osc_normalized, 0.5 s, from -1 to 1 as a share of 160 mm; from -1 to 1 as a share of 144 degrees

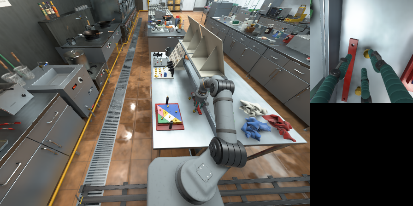R 620 -248 881, 4 -11 -99, -80 59 -10, 52. Base. Camera 18 165 1636, 66 -2 -75, -3 -100 0

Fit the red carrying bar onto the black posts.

[-0.020, -0.128, -0.074, 0.005, 0.009, 0.024, 0.19, 0.000, 0.000, 0.000]
